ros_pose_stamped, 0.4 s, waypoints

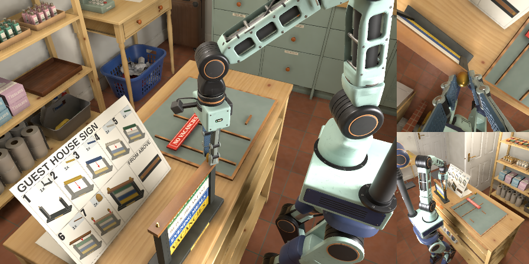R 348 218 217, -1 0 -100, 73 -68 -1, 25. Base. Camera 91 802 860, 34 -67 -66, -90 -44 -1
pose: {position: {x: 0.3482, y: 0.2183, z: 0.2175}, orientation: {x: -0.916, y: -0.401, z: 0.002, w: 0.003}}
gripper: {position: 0.0248}
base: {forward: 0.0000, left: 0.0000, turn_left: 0.000}

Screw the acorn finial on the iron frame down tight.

pose: {position: {x: 0.3484, y: 0.2182, z: 0.2182}, orientation: {x: -0.916, y: -0.402, z: 0.002, w: 0.004}}
gripper: {position: 0.0380}
base: {forward: 0.0000, left: 0.0003, turn_left: 0.000}
